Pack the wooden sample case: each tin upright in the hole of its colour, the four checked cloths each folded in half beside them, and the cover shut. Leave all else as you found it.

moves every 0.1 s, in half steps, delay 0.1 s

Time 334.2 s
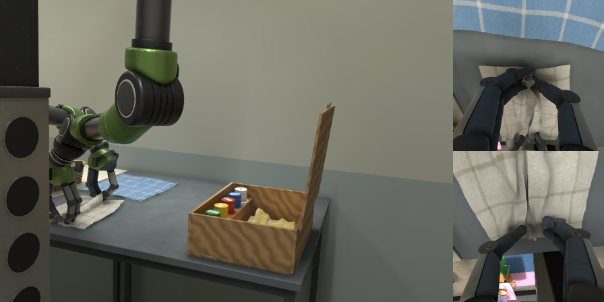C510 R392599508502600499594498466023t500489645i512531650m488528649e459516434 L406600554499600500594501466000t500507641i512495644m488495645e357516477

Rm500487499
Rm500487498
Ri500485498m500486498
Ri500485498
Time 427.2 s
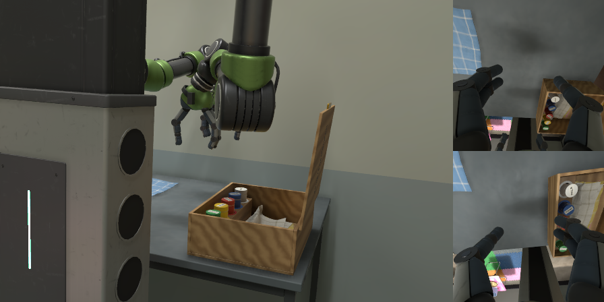C510 R477548528501600499594498466083t500449646i512549647m488549646e502515433 L494548575499600500594501466084t500551646i512451646m488450646e429501500

R444492581 L460436606516500493500
R444490581501502498500 L460428608518500492500
R444490581 L463420612521500491500
R442490580 L463410617524502490500
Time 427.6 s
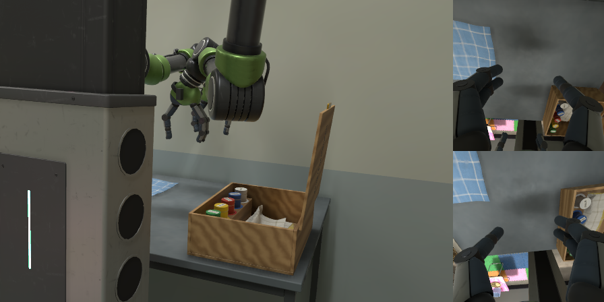C510 R468546542502600499594498465083t500449646i512549647m488549646e498511447 L485546589498600499594501465084t500551646i512451646m488450646e428495510

R445490579 L467400621526502489500
R451492567 L475394614529502489500
R463494550 L487388602532500488500
R477496529 L501388581
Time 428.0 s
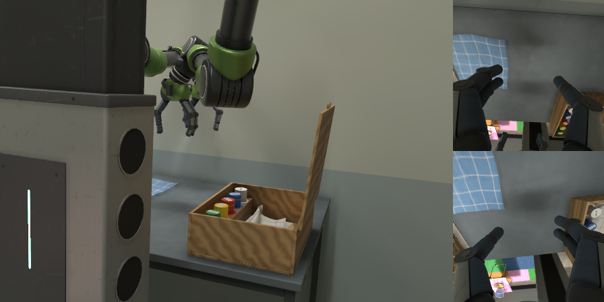C510 R460545555502600499594497465083t500449646i512549647m488549646e494505460 L477545601498600498593501464084t500551646i512451646m488450646e427487519

L514388565
hold
L525386555536500485500
hold
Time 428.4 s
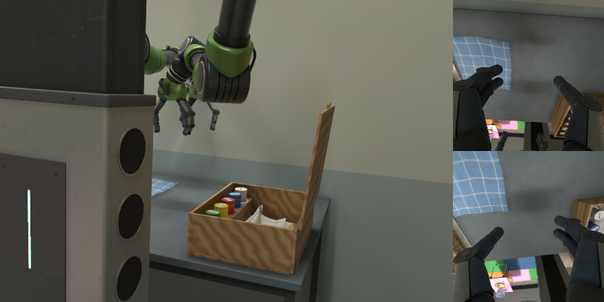C510 R458545556502600498594497465083t500449646i512550647m488549646e493504461 L476546603497600498594502465084t500551646i512451646m488450646e427486521

hold
L525384555 B500503500
R497496498 L525382555536500485500 B500511500
R494494499 B500524500
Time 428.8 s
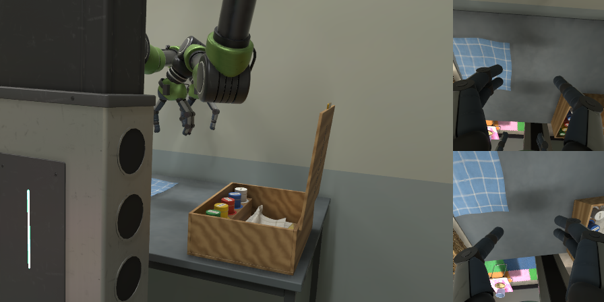C510 R457545557502600499594498465083t500449646i512550647m488549646e491504462 L475545604498600499594502465084t500551646i512451646m488450646e425486521

R488494500503500499500 L517384555 B500536500
B500545500
B500551500
B500554500
